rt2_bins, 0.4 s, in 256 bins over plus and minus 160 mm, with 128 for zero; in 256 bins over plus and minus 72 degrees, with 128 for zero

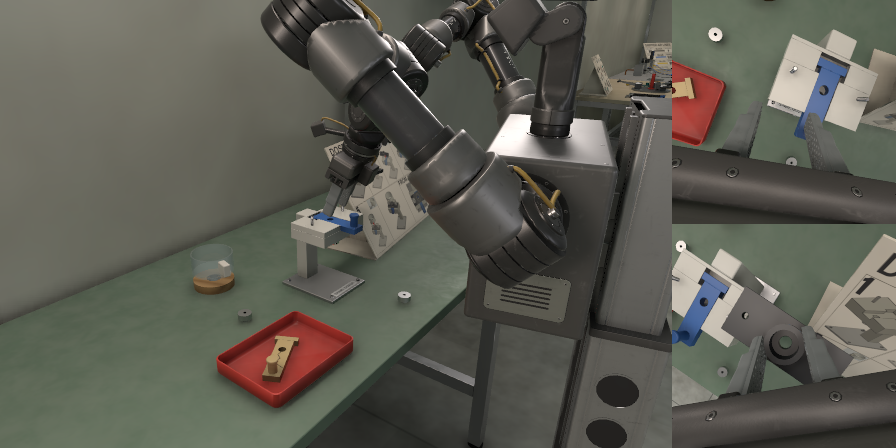R 443 -166 243, 34 20 -92, 52 -86 0, 38. L 411 36 222, 39 -10 -92, -10 -99 6, 46. Camera 40 915 570, 36 -85 -38, -92 -39 0

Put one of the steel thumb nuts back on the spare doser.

0 134 193 122 128 128 128 254 182 177 104 124 146 162 149
